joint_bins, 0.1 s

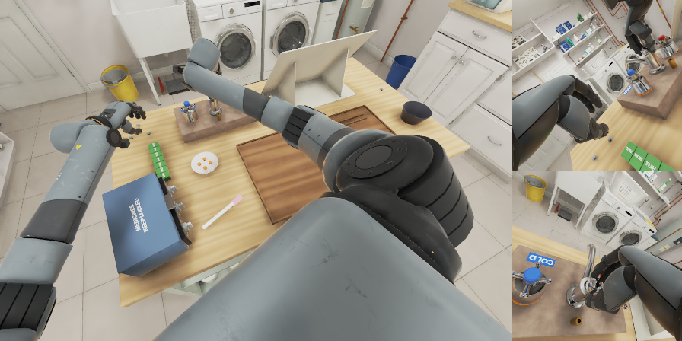R joints 43 37 -29 69 19 -76 61, 728 -359 139, 0 2 -100, 79 -61 -1, 32, tips 17 22 124, 26 71 125, 6 70 124, -13 41 60. L joints 51 14 -42 65 48 -29 -5, 744 -79 148, 33 -33 -89, -62 63 -47, 32, tips 17 -23 124, 26 -71 125, 6 -71 124, -15 -71 121. Torso joints 772. Base. Head -40 57. Camera 104 -46 634, 42 -36 -83, -65 -76 0

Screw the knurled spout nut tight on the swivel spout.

127 136 130 129 156 144 82 89 128 129 127 128 128 128 128 128 128 128 128 128 128 128 128 128 128 128 128 84 128 128 128 128 128 128 128 128 128 128 128 128 128 128 128 128 128 128
